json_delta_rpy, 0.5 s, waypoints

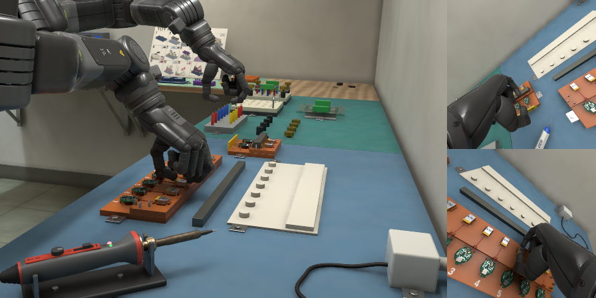R 482 35 802, -4 3 -100, 100 1 -4, 7, tips 18 31 107, 18 61 109, 7 43 68, -10 41 61, -22 40 55. L 483 338 892, 0 0 -100, -100 0 0, 13, tips 18 -27 107, 17 -67 108, 7 -44 74, -10 -40 66, -21 -39 60. Base. Camera 726 -719 1066, -22 94 -25, 97 23 3

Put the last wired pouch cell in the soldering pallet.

{"right": {"position": {"x": -0.3, "y": -0.2, "z": -0.8}, "rotation": {"roll": 0.2, "pitch": -2.9, "yaw": -0.2}, "grip": 0.03, "thumb": {"thumb_x": -0.2, "thumb_y": 1.0, "thumb_z": -1.7}, "index": {"index_x": 0.1, "index_y": -2.7, "index_z": -0.4}, "middle": {"middle_x": -0.1, "middle_y": -0.1, "middle_z": 1.2}, "ring": {"ring_x": 0.8, "ring_y": -0.7, "ring_z": 0.8}, "little": {"little_x": 0.4, "little_y": 0.0, "little_z": -0.1}}, "left": {"position": {"x": 0.4, "y": 0.1, "z": -0.1}, "rotation": {"roll": 0.0, "pitch": 0.0, "yaw": -0.1}, "grip": 0.15, "thumb": {"thumb_x": -0.5, "thumb_y": 1.5, "thumb_z": 0.0}, "index": {"index_x": 0.0, "index_y": -1.5, "index_z": 0.0}, "middle": {"middle_x": 0.0, "middle_y": -0.1, "middle_z": -0.4}, "ring": {"ring_x": 0.0, "ring_y": 0.0, "ring_z": -0.1}, "little": {"little_x": 0.5, "little_y": -0.8, "little_z": -0.8}}, "base": {"forward": 0.0, "left": -0.3, "turn_left": 0.0}}
